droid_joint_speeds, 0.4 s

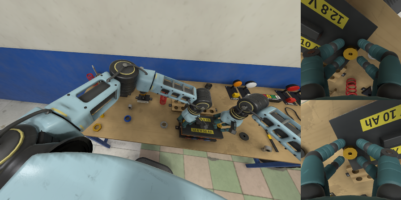R joints 46 59 -58 107 -112 90 140, 442 -276 909, 0 0 -100, 14 99 0, 18, tips 19 -17 131, 19 17 131, -19 19 131, -19 -20 132. L joints 84 -3 -105 79 -93 74 -142, 405 -94 907, 0 0 -100, -71 71 0, 21, tips 19 19 131, 19 -19 131, -19 -19 131, -19 19 132. Torso joints 756. Base. Camera 122 22 1446, 55 19 -81, 32 -95 0

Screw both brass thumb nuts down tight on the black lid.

[0.11, 0.04, -0.14, 0.02, 0.03, -0.05, -1.91, 0.88, 0.000, 0.007, 0.001, 0.000, -0.003, 0.001, 0.000, -0.006, 0.001, 0.000, 0.010, 0.001, -0.02, 0.01, 0.03, 0.00, -0.02, 0.03, 1.94, 0.86, 0.000, -0.006, -0.001, 0.000, 0.003, 0.000, 0.000, 0.007, 0.001, 0.000, -0.003, 0.002, 0.000, 0.000, 0.000, 0.000]
